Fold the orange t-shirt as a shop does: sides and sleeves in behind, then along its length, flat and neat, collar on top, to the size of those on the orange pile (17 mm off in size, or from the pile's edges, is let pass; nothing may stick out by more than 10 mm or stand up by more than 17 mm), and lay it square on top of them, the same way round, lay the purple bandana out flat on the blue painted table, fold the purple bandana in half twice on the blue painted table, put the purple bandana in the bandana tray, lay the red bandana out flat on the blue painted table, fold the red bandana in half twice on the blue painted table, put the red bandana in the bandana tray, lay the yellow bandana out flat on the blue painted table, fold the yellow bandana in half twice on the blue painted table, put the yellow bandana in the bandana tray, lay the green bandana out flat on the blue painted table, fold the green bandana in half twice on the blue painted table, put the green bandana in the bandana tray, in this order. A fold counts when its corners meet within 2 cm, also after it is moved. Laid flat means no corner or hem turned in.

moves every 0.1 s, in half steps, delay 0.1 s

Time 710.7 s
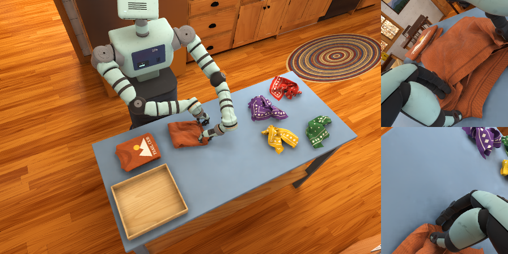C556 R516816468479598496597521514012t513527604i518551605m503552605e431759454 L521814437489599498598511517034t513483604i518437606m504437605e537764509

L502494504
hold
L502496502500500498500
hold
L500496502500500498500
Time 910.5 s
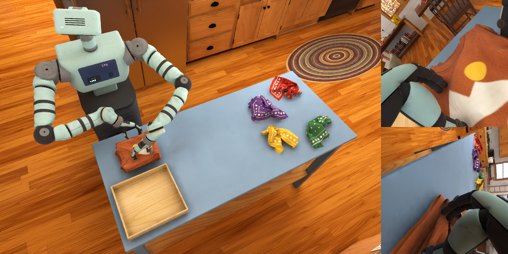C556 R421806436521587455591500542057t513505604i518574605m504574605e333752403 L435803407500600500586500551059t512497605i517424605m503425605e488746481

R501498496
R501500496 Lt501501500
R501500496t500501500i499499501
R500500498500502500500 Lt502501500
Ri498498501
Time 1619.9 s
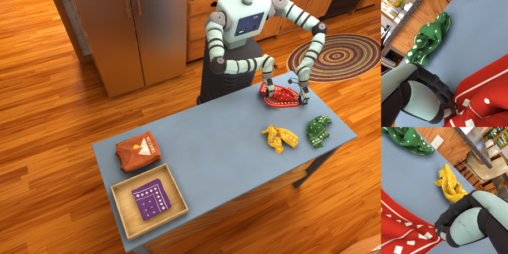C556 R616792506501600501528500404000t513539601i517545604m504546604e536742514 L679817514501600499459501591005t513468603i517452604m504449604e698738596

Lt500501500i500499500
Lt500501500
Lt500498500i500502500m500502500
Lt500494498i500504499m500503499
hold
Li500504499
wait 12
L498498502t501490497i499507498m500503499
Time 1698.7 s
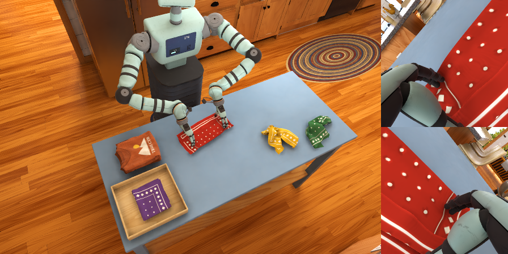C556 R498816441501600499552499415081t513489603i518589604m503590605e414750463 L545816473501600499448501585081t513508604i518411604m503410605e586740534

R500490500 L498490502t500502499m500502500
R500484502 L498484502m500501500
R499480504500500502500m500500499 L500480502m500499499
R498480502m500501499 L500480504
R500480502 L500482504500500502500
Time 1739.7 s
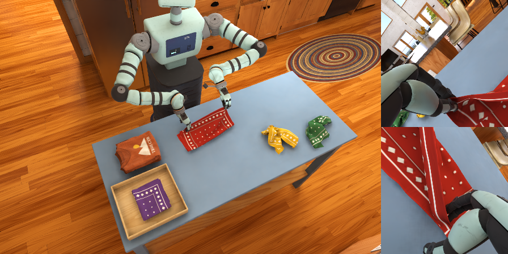C556 R491813461490599513562516423045t513511605i518569605m504570605e410745462 L549784474514597478447526581000t514467605i518457606m505459606e594735541

R498498496496500497500t500503500i500495500m500495500
R498500496496500497500t500504500i500495500m500495500
R497500494496500497500i500495500m500496500
R498498496496500497500t500504500i500496500m500496500
R498498496494500497500t500504500i500495500m500496500
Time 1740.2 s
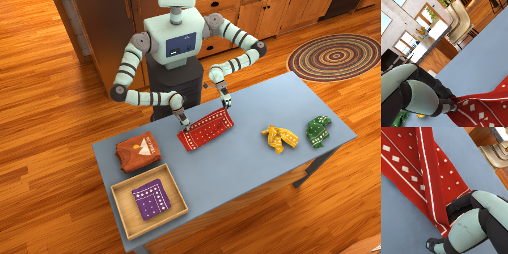C556 R491814460493599509563511423032t513517604i518561605m504563605e408746463 L549784474514597478447526581000t514467605i518457606m505459606e594735541

R500500498494500497500m500496500
R502498498496500497500t500504500i500495500m500496500
R504498498496500497500t500504500i500496500m500496500
R502498498496500497500t500504500m500496500
R502498500t499504500m500496500
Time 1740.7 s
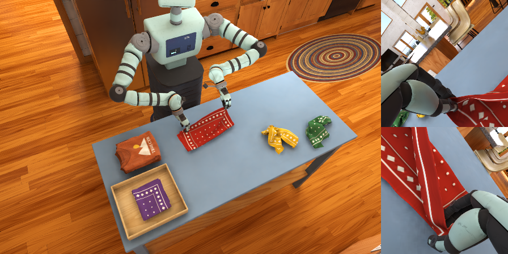C556 R491814458496600504563505422020t513523604i518554605m504556605e407747464 L549784474514597478447526581000t514467605i518457606m505459606e594735541

Rt500504499i500496499m500499500
Rt500501500i500499500m500499500
Rt500504499i500496499m500499500
Rt501509497i500494498m500497499
Rt500501500i500499500m499500500
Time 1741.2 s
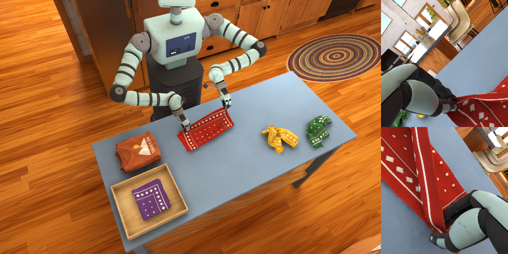C556 R491814457497600503563504422013t513527604i518551605m504553605e407748464 L549784474514597478447526581000t514467605i518457606m505459606e594735541

Rt500497501i500503501m500500501
Rm500500501
hold
hold
Ri500501500
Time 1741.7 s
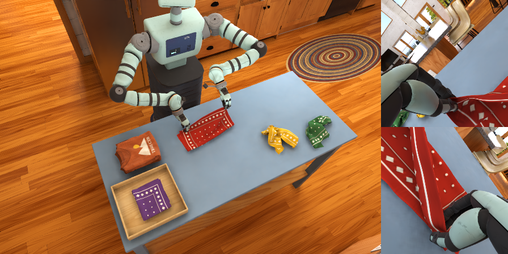C556 R491814457497600503563504422012t513527604i518551605m504552606e407748464 L549784474514597478447526581000t514467605i518457606m505459606e594735541

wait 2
Rt500501500i500499500m500498500
Rt500505500i500495500m500495500
Rm500495500
Rt500505500i500494500m500494500
Rt500505500i500494500m500494500
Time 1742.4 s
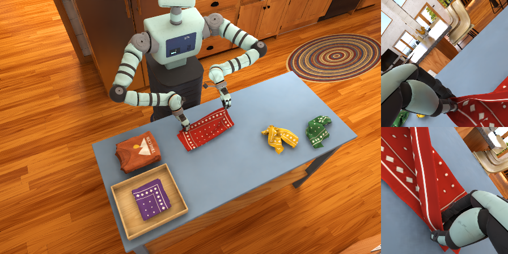C556 R491814457497600503563504422005t513530605i518548606m504548606e407748464 L549784474514597478447526581000t514467605i518457606m505459606e594735541

Rt500504500i500494500m500494500
Rt500505500i500494499m500494500
Rt500506500i500493498m500494499
hold
Rt500511496i499492497m500495497
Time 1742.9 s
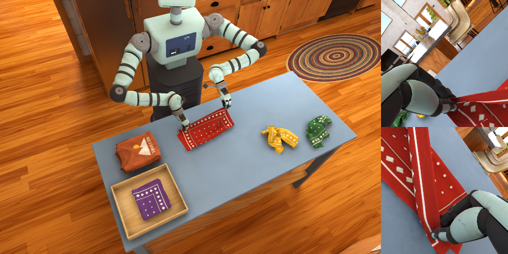C556 R491814457497600503563504422000t513531606i519543606m503542607e407748464 L549784474514597478447526581000t514467605i518457606m505459606e594735541

Rt501519493i498488495m501493496
Rt502526489i497484493m501490495
hold
hold
hold
hold
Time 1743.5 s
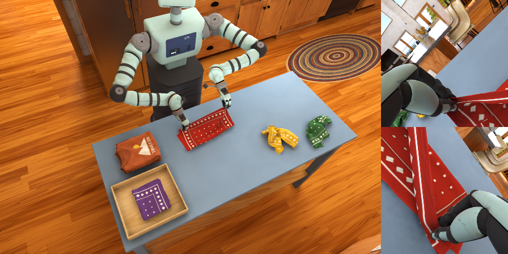C556 R491814457497600503563504422000t512531606i518541605m503540607e407748464 L549784474514597478447526581000t514467605i518457606m505459606e594735541

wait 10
R498494502498502498500
R498490500498502496500
R500486498495500495500 L499498504
R500482496493500495500 L499500504500500498500
R499478494491502493500
R501474494491502493500 L500500504498500498500
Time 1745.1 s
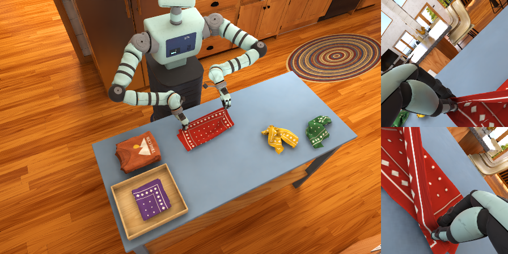C556 R491812457501600499562499422000t512531606i518541605m503540607e405747464 L549785474515596478447527581000t514467605i518457606m505459606e594735541

R501474494491502493500
R501476492491502493500 L501500506498498500500
R503478490491502493500 L499502506498498498500e498498496
R505476489491500493500 L499502506
R504474487491500495500 L499500504498500498500
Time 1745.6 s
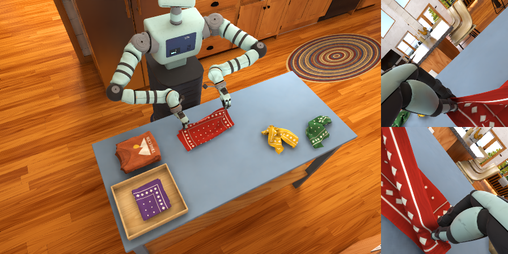C556 R492806454507599491560488421000t512531606i518541605m503540607e403746465 L549785475516596476447529580000t514467605i518457606m505459606e594736541

R504472483491502495500 L501500506
R506470481491502493500 L501500506498498498500
R508470481491500493500e500486496 L501500506
R507470479491500493500 L499502506498498498500
R507470479491500493500 L499502504496498499500
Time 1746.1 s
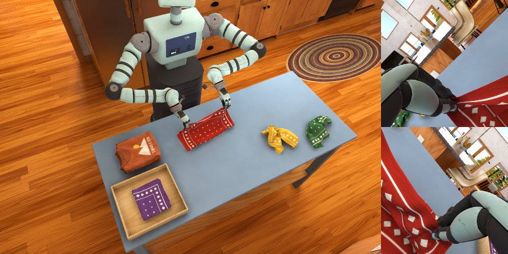C556 R494799448513598483559478422000t512531606i518541605m503540607e402744464 L549786476517595475447531579000t514467605i518457606m505459606e594737541

R507470479493502495500 L500500504
R508472481493502495500 L501500506498500498500
R508474483493500495500
R506476483493500495500 L499498504
R506480485493500495500 L499500504
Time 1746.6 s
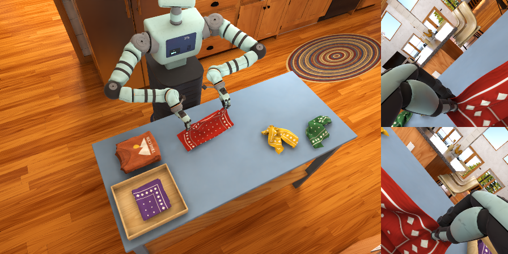C556 R496791442518595476557470423000t512531606i518541605m503540607e402742464 L549787476519594473447533578000t514467605i518457606m505459606e593738541

R505482489496500497500 L500500504498498498500
R503486494
R501490496498500498500
hold
hold
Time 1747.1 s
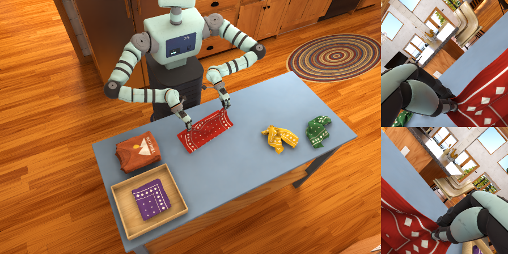C556 R497788438521594473556466425000t512531606i518541605m503540606e401741464 L550788477520594472446534577000t514467605i518458606m505460606e593739541

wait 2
R504496500 L502496498
R507496493500500502500 L507496495500502502500
R512496484502500502500 L515496488502502502500
R518496480502500502500 L520496483502502502500
R521496475502498504500e527488491 L526496479502504502500
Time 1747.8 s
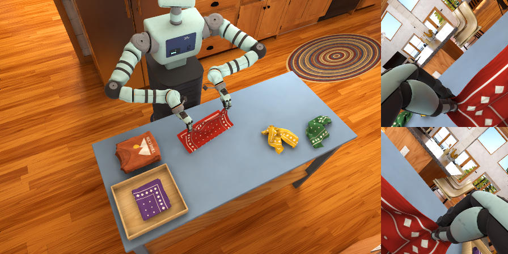C556 R499788436520594474556467424000t512531606i518541605m503540606e403740463 L551788475519594473447533578000t514467605i518457606m505460606e594738542

R525494471504498503500 L529494474504504503500
R526494467504498503500 L531494472504504503500
R526494467504498503500 L531494472504504503500
R526494467504498503500 L531494472504504503500
R524494469504496503500 L529494474504504503500e502482502
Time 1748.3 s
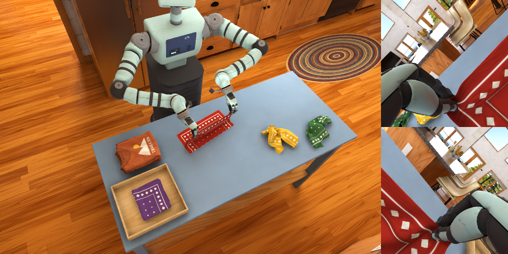C556 R506787427517596478559472424000t512531606i518541605m503540606e411738461 L559787467515596476449528581000t514467605i518457606m505459606e596734544

R523494471505496505500 L526494479504504503500
R517494476505498505500 L522496481506504503500
R512496484504498503500 L517496488504504503500
R507494491 L509496493502504504500
R502496498
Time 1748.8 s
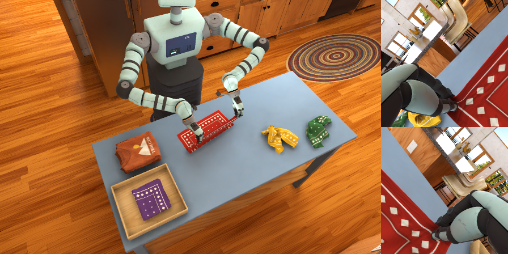C556 R512787420514598483562478425000t512531606i518541605m503540606e419735459 L566787461511598481451522584000t514467605i518457606m505459606e597731545

R497500504498500498500 L499498506498500498500
R493502509496500499500 L495500511496500497500
R489502511496500499500 L492502513496500497500
R489504511496500497500 L492504515
R490504513496500497500 L490506515496500499500
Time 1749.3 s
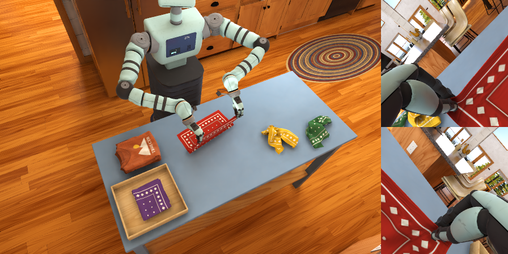C556 R511788420514597481562476425000t512531606i518541605m503540606e418736459 L565787462512597479452524584000t514467605i518457606m505459606e597732546

R486506516496500497500 L490508515494500497500
R484508518495500495500 L488510518494500497500
R482512520495500495500 L485512522494500497500
R481516523495500495500e481516506 L481514527493500495500
R479518525493500495500e479518507 L481518527493500495500
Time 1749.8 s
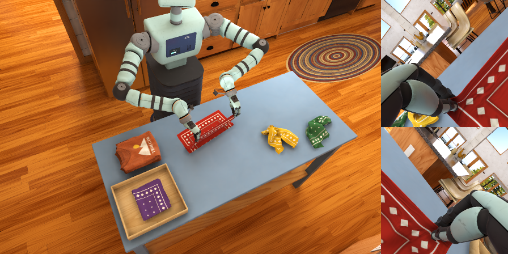C556 R508790425519596477561471426000t512531606i518540605m503540606e412740461 L562790466514596474453530583000t514467605i518457606m505459606e597736547

R479518527493500495500 L481518527493500495500
R481518525493500495500 L481520527493500495500
R481518523493500495500 L483518524494500497500e494520501
R483518522493500495500 L483518524494500497500e494520501
R483516522493500495500 L485516522491500495500e494524501
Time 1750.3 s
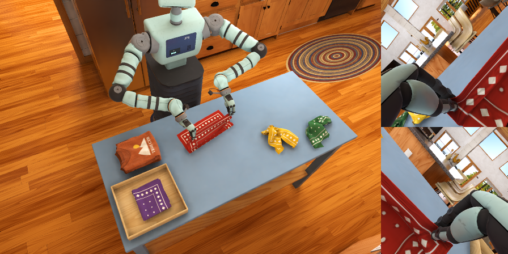C556 R503796431523593472559463428000t512531606i518540605m503540606e406746464 L557796472518593468454537581000t514467605i518457606m505460606e597743548

R483518522493500495500 L487518522491500495500
R484518520493500495500 L486516520493500495500
R486518518493500495500 L486518520494500497500
R486516518493500495500 L486518520494500497500
R486514518493500495500 L488516518493500495500
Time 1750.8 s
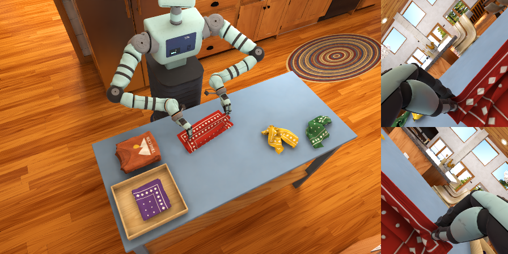C556 R499801435527590466558457431000t512531606i518540605m503540606e401753467 L554801477522590462455544578000t514467605i518458606m505460606e595750549

R486514516493500495500 L490514517494500497500
R488514516495500495500 L490512517494500497500
R488512518496500497500 L488512516496500497500
R488512518496500497500 L488514516496500497500
R488512516496500497500 L490512517494500497500
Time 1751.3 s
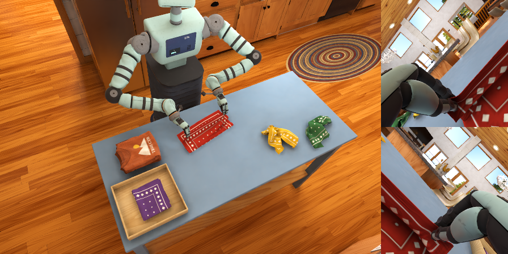C556 R496806440532587461555450433000t512531606i518540605m503540606e397759472 L550806481525587456457550575000t514467605i518458606m505460606e593758550

R490510513496500497500 L492510515e494512501
R491508511496500497500 L494508513496500499500e496508499
R493506509 L495506509
R497504506 L497504506498500498500
hold
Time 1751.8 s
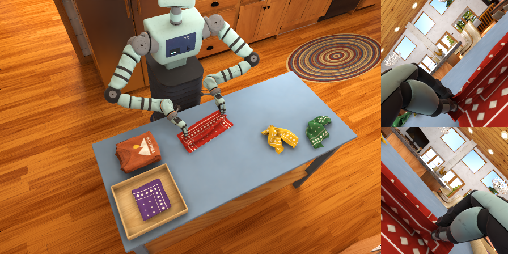C556 R493809443534584458554446435000t512531606i518540605m503540606e394763475 L548809484526584453458554573000t514467605i518458606m505460606e591762551

hold
hold
R498492500e501490494 L500494502
R498488500 L500488502502500502500
R500482500502502502500 L500482502504500501500
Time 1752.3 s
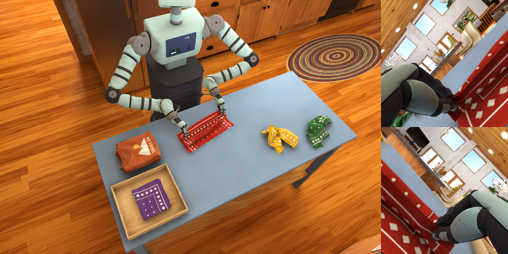C556 R493809443534584458554446435000t512531606i518540605m503540606e394763474 L548809484527584452458555573000t514467605i518458606m505460606e591762551

R502476500504502503500 L500476502506500501500
R500470500505502505500 L502470502506500503500
R500466500507502505500 L502468502507500505500
R502462498507502505500 L502464500507500505500e509472495
R502462498507504505500 L502462500508500503500e509468491
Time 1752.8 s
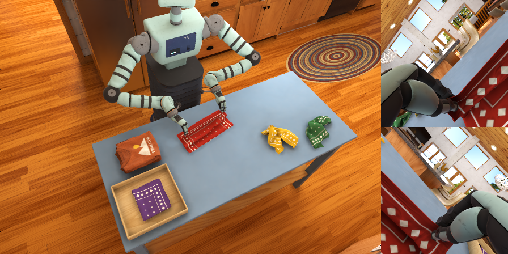C556 R493803443531587461554451432000t512531606i518540605m503540606e395758472 L548803484524587457457549576000t514467605i518458606m505460606e593759551

R502464498507504505500 L502462500508500503500
R503464496507502505500 L502464500509500505500
R505462493509502507500 L506464497509500505500
R507460491509502507500e514460480 L509462493509500505500
R510458487509500507500 L513460488511500505500
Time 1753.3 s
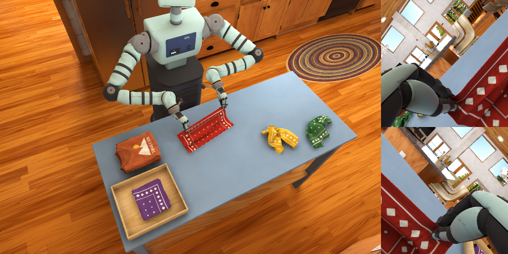C556 R494794441525591467555458427000t512532606i518540605m503540606e397751468 L548794484520591464455541579000t514467605i518458606m505460606e595752550

R514458482509500507500 L516458484511500507500e511452495
R515458478511500507500 L518458480511500507500
R517460478511500509500 L519460477511500507500
R517464478509500507500 L519464477509500505500
R519470475507500505500 L519472477509500505500
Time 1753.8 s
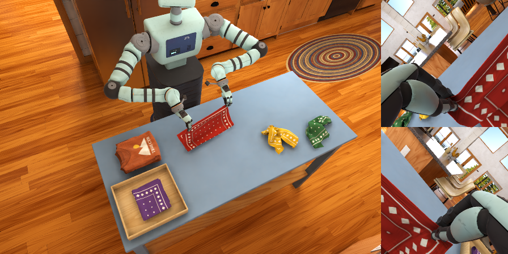C556 R498784436518595476557469424000t512532606i518541605m503540606e402740463 L552784478515595474453530583000t514467605i518457606m505460606e598740549

R519478475507500505500 L521478477507500505500
R521482475507500505500 L521484475506500503500
R521484473504500503500 L523486473504500501500
R523486471504500503500 L525486471504500503500
R522488469 L525488471504500503500
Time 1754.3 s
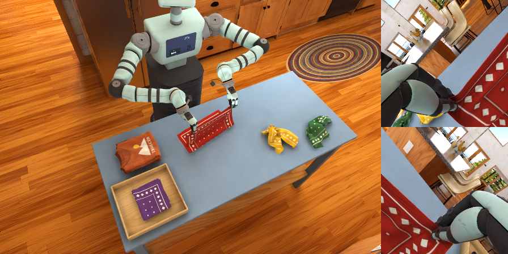C556 R504779429514597482559477422000t512532606i518541605m503540606e409736461 L558779471511597481452523585000t514467605i518457606m505460606e599735549

R524490469502500504500 L525490471504500501500
R523492471504500503500 L525492473504500501500
R521494473 L523494475e497492494
R519496475 L521498475
R517500476496500499500 L519500477498500498500
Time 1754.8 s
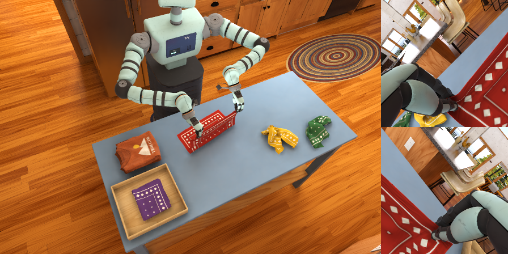C556 R510777421511598486559482421000t512532606i518541605m503540606e418734459 L564777463509598485451518585000t514466605i518457606m505460606e598733547

R517504478496500497500 L517504478496500499500
R517506478496500497500 L519506477496500497500
R517508478496500497500 L520508479496500497500
R516510480496500497500 L518512482496500497500
R514512482496500497500e518508502 L516512484496500497500
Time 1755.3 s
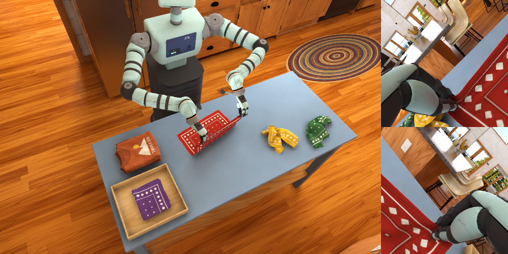C556 R516779414513598483559478422000t512532606i518541605m503540606e424737459 L570779456511598482451521585000t514466605i518457606m505460606e597735546

R512512484496500497500 L514512484496500497500
R512514484494500497500 L514516484494500497500
R510520485494500497500 L514520486494500497500
R510524485493500495500 L512524486494500497500
R510524485493500495500 L510524487491500495500
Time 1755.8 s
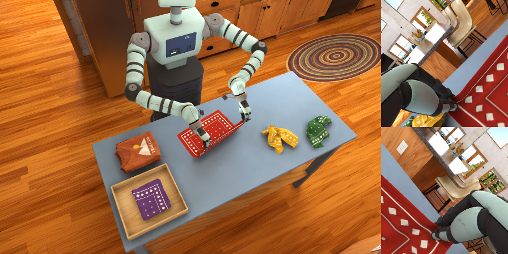C556 R520784409516596479558473423000t512532606i518540605m503540606e428740459 L574784451513597478452526584000t514466605i518457606m505460606e596738545

R509520491496500497500 L509518491
R503514496496500499500 L505514495496500499500
R500506498 L502506500498500498500
hold
R498496502
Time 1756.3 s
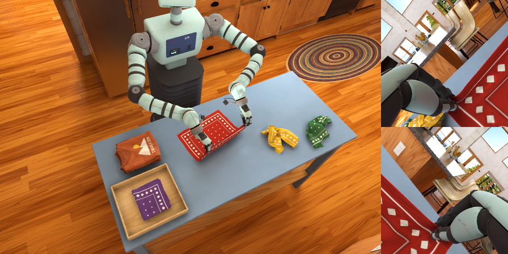C556 R522789406518595475558469424000t512532606i518540605m503540606e431744460 L576789448515595474452530583000t514467605i518457606m505460606e594742544

L500498502
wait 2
R497496504 L499496504
R495496507502500500500 L497496508
R491494511 L495494511502500502500
R488492514502498502500 L494492513
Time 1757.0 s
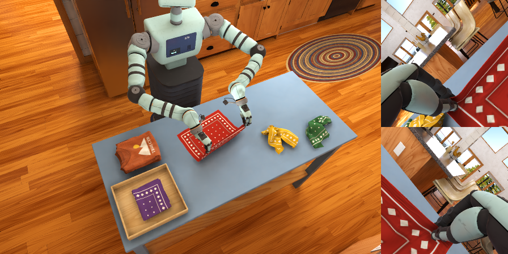C556 R522789407519595475558469424000t512532606i518540605m503540606e430744460 L576789449515595474453531583000t514467605i518457606m505460606e595742544

R484492516504496503500 L490490515502502502500
R482492518504496503500 L488492516504502501500
R482490520504496503500 L488490518504500501500
R482490520 L488488518504500501500e504488501
R484490520502498502500 L488490518504500501500e504486500
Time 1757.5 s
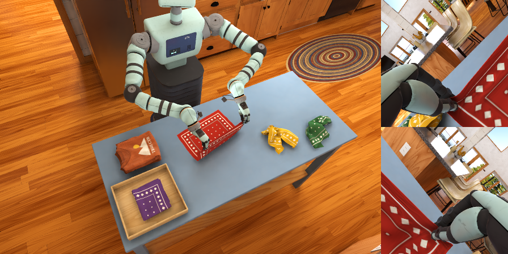C556 R518787411517596479560473425000t512532606i518541605m503540606e426742460 L573787452513596476453527584000t514467605i518457606m505460606e596741546

R484490518504498501500 L488490518504500501500
R484488518504498501500 L488488518502500502500
R484486518 L488486520502500502500
R484486518502500502500e490484499 L488486520502500502500
R484484516 L488484520
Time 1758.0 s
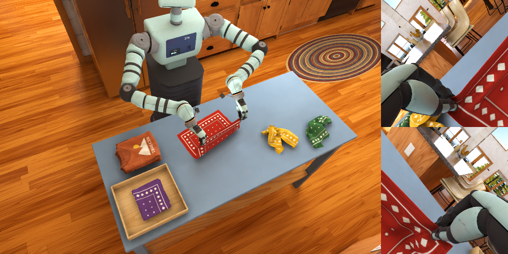C556 R515785416516597482562476425000t512532606i518541605m503540606e421740460 L570785457512597479452524585000t514466605i518457606m505460606e597739547

R484484518500500502500 L486484520502500500500
R484486518502500504500 L486486520
R484488518 L486488520502500502500
R484492518 L486492520502500502500
R482498520500500500500 L485498522500500500500
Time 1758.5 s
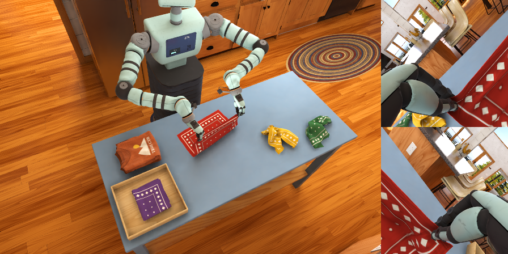C556 R511782421514598483562478425000t512532606i518541605m503540606e417737460 L566782461511597481452522585000t514466605i518457606m505460606e598737548

R483506522498500498500 L485506522496500499500
R483514522493500495500 L483514524494500497500
R481520523493500493500 L483520524493500495500
R481524525493500493500 L483524524491500495500
R481526525491500493500 L483526526491500495500
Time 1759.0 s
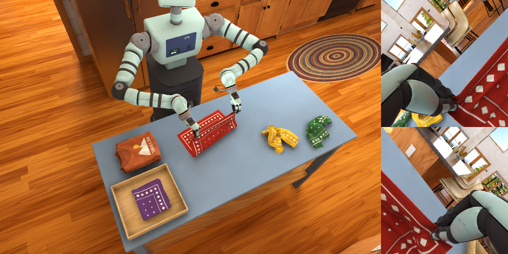C556 R507785426518596480561473426000t512532606i518541605m503540606e410740461 L562785467513596477452526584000t514466605i518457606m505460606e598740549

R481526523491500495500 L483526524491500493500
R481526523493500495500 L483526524491500493500
R481524523493500493500 L483526524491500495500
R483524522491500493500 L485524524491500495500e497524504
R483524522491500495500 L485524524491500495500
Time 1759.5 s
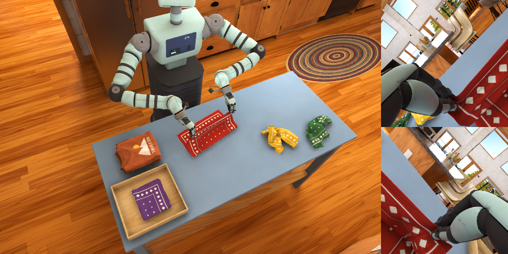C556 R503792431523594474560465428000t512532606i518540605m503540606e404749465 L558792472518594470454535581000t514467605i518457606m505460606e597749551

R483524522493500495500 L483524524491500495500
R482522520493500493500e482520516 L483524524491500495500
R482522520493500493500 L485524522491500495500
R485520522493500495500 L486522520494500497500
R486520520493500495500 L487522522494500497500
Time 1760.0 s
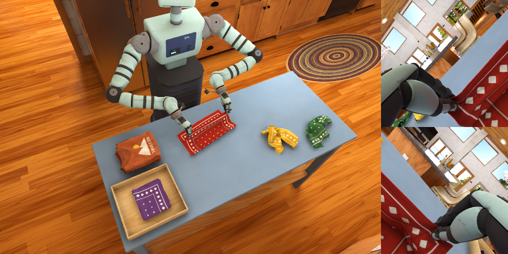C556 R498799437529590466557456431000t512532606i518540605m503540606e398756470 L553799478522590461456544578000t514467605i518457606m505460606e595756553

R486520518493500495500 L486520520493500495500
R484522518493500495500 L486520520493500495500
R484522518493500495500 L486522520494500497500
R486520518496500497500 L488520520494500497500e493518505
R488518518496500497500 L488518518494500497500
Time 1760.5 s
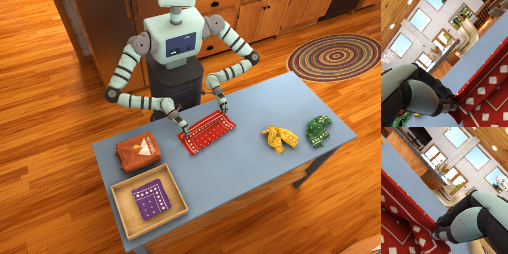C556 R494805442533586461554449433000t512532606i518540605m503540606e394763475 L550806483525586456457550575000t514467605i518457606m505460606e592764556

R490514515496500497500 L490516515494500497500
R491510511496500497500 L494512513
R493506507 L495506509
hold
hold
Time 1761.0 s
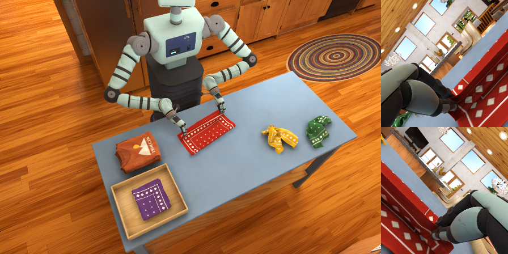C556 R492809445535584458553445435000t512532606i518540605m503540606e392767479 L547809485527584453458554573000t514467605i518457606m505460606e590768557

hold
R497500504498500500500 L499500504498500498500
R495502507 L495502509
R491504509498498498500 L493504511498502498500
R488506514496498499500 L492506513496502499500
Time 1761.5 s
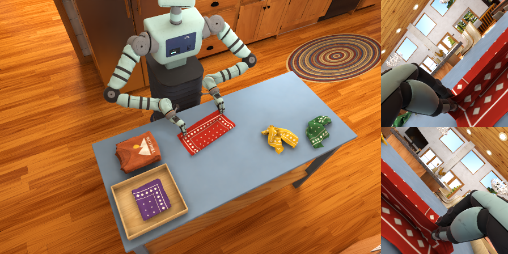C556 R491810446536583458553445436000t512532606i518540605m503540606e391768479 L547810486528583452459555572000t514467605i518457606m505460606e590769558

R488506514496500499500 L492506513496500499500
R489506511 L491506511
R493504507498500498500e496500502 L493506509498500498500
R495504507 L495506509498500498500
R495504507 L497506508498500498500
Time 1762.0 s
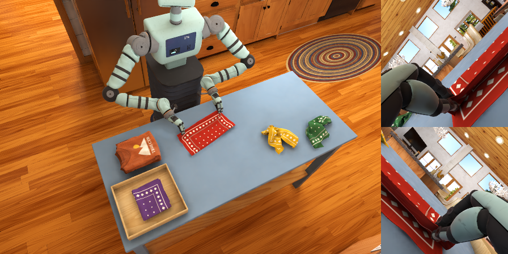C556 R489812448537582456552442438000t512532606i518540605m503539606e389769482 L545812489529581450460558571000t514466605i518457606m505460606e588772559

R495504507498500500500 L497504506
R495504505 L497504506
R495502505498500498500 L497504506
hold
R498500502 L499500504498500500500
